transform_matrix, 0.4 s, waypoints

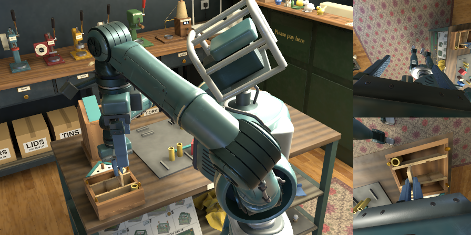R 413 -253 122, 0 -1 -100, 93 38 0, 7. L 327 228 535, 0 0 -100, 0 -100 0, 110. Base. Camera 257 877 935, -5 -88 -48, -100 9 -5
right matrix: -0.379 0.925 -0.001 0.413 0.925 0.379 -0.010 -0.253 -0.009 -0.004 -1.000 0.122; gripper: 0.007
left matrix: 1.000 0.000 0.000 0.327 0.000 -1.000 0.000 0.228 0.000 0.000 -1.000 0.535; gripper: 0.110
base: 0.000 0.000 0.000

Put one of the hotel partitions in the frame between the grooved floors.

right matrix: -0.380 0.925 0.001 0.412 0.925 0.380 -0.010 -0.253 -0.009 -0.003 -1.000 0.106; gripper: 0.000
left matrix: 1.000 -0.001 0.000 0.327 -0.001 -1.000 -0.001 0.228 0.000 0.001 -1.000 0.535
